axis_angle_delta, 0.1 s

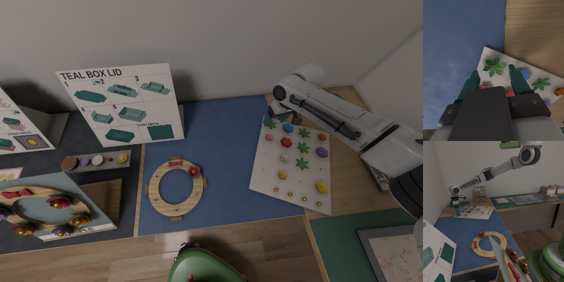R 922 143 44, 0 0 -100, 69 -72 0, 67. Base. Head 29 66. Camera 495 224 575, 36 20 -91, 48 -88 0

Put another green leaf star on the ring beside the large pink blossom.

position: 0.0 0.0 -0.2; rotation: -0.34 -0.81 -0.48 0.1
base: 0.0 0.0 0.0
